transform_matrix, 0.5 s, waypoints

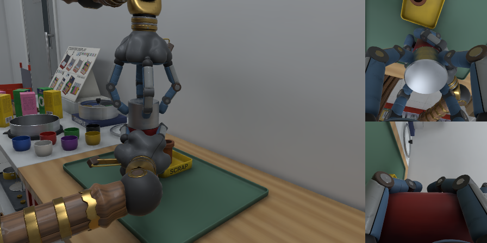R 636 0 113, 23 97 0, 67 -16 72, 24, tips 0 -23 171, 17 -1 170, -2 20 171, -16 1 171. L 622 -56 217, -1 -1 -100, 100 -7 -1, 69, tips 0 44 178, 44 0 178, 0 -44 177, -44 0 177. Camera 490 -713 370, 33 91 -27, 94 -33 4
right matrix: -0.704 0.672 0.229 0.636 0.164 -0.159 0.973 0.000 0.690 0.723 0.002 0.113; gripper: 0.024; thumb: 0.000 -0.023 0.171; index: 0.017 -0.001 0.170; middle: -0.002 0.020 0.171; ring: -0.016 0.001 0.171
left matrix: 0.067 0.998 -0.010 0.622 0.998 -0.068 -0.005 -0.056 -0.006 -0.010 -1.000 0.217; gripper: 0.069; thumb: 0.000 0.044 0.178; index: 0.044 0.000 0.178; middle: 0.000 -0.044 0.177; ring: -0.044 0.000 0.177

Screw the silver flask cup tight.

right matrix: -0.702 0.675 0.225 0.636 0.161 -0.157 0.974 0.000 0.693 0.721 0.001 0.114; gripper: 0.008; thumb: -0.003 -0.007 0.162; index: -0.004 0.016 0.158; middle: 0.017 0.004 0.162; ring: 0.000 -0.018 0.162
left matrix: 0.851 0.525 -0.002 0.622 0.525 -0.851 -0.005 -0.057 -0.005 0.003 -1.000 0.218; gripper: 0.054; thumb: 0.000 0.021 0.167; index: 0.008 0.001 0.160; middle: 0.000 -0.010 0.161; ring: -0.010 0.001 0.161
